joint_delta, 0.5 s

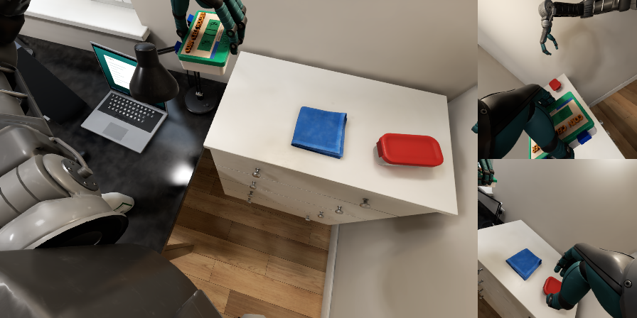R joints 103 45 -74 100 94 -78 18, 537 -118 556, -1 0 -100, 76 65 -1, 44, tips 15 17 124, 21 76 125, 4 76 125, -13 77 121. L joints -1 91 33 119 122 -80 -22, 392 324 537, 4 -4 -100, -53 84 -5, 79, tips 16 2 124, 21 -94 125, 4 -90 125, -13 -93 121. Torso joints 497. Base. Head 47 69. Camera 198 41 806, 25 26 -93, 73 -69 0

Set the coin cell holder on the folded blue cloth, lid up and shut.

R500499500500500499501501t500500500i500499500m500500500r500499500 L501497501500498498500485t500489501i500506501m500503499r500502500 B532444382 E500500
